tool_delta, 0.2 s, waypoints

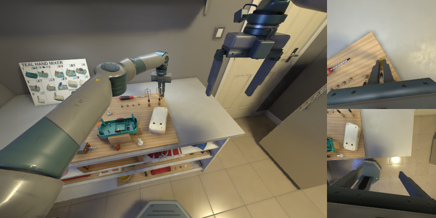R 224 215 312, 0 100 0, 100 0 0, 128. L -13 477 652, 0 100 1, 98 0 -19, 11. Base. Camera 1408, 0 69 73, 100 0 0

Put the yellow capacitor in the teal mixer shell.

R500500500500500500500 L500499438500500500489 B500500500
